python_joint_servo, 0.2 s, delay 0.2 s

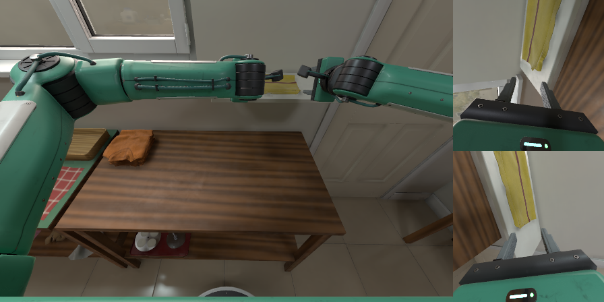R joints 108 58 -101 114 -139 56 -14, 710 -275 427, 91 5 -42, 42 -4 90, 53. L joints 102 12 -94 97 36 -89 -2, 711 -30 427, 91 10 -41, -42 4 -91, 53. Torso joints 646. Base. Head 0 45. Camera 138 -2 680, 70 0 -71, 0 -100 0
right.servo_j([1.890, 1.006, -1.769, 1.992, -2.432, 0.982, -0.250])
right.gripper.move(0.053)
left.servo_j([1.781, 0.217, -1.637, 1.688, 0.620, -1.550, -0.043])
left.gripper.move(0.053)
torso.move(0.646)
base.move(0.000, 0.000, 0.000)
head.move(0.000, 0.785)

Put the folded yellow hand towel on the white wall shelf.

right.servo_j([1.919, 1.119, -1.769, 2.053, -2.343, 0.977, -0.344])
right.gripper.move(0.067)
left.servo_j([1.795, 0.367, -1.641, 1.854, 0.625, -1.562, -0.036])
left.gripper.move(0.067)
